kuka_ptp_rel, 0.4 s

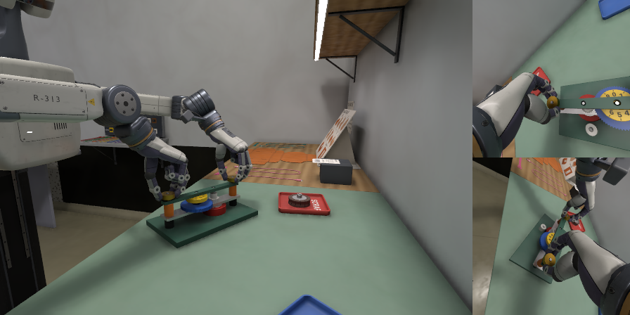R joints 91 46 -95 113 81 -50 13, 509 -74 921, 0 0 -100, 55 84 0, 23, tips 15 28 124, 24 65 125, 7 67 125, -10 40 58, -21 40 53. L joints 82 33 -83 97 52 -73 59, 627 86 921, 0 1 -100, -99 15 0, 22, tips 17 -28 124, 24 -64 125, 7 -67 125, -10 -40 59, -21 -40 53. Torso joints 639. Base. Camera 781 -603 1121, -20 96 -20, 98 20 0

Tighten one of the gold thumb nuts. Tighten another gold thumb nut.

R: PTP_REL {A1 0.43, A2 -5.06, A3 -0.29, A4 6.60, A5 -22.43, A6 -18.90, A7 48.83}
R: GRIP(8.2)
R: SET_ring({ring_x 0.0, ring_y 0.7, ring_z -1.3})
L: PTP_REL {A1 1.03, A2 2.99, A3 -0.26, A4 -7.28, A5 26.11, A6 14.05, A7 -47.79}
L: GRIP(7.0)
L: SET_ring({ring_x 0.1, ring_y -0.9, ring_z -1.7})
L: SET_little({little_x -0.4, little_y -0.8, little_z -1.4})
SET_torso({t1 -1.6})
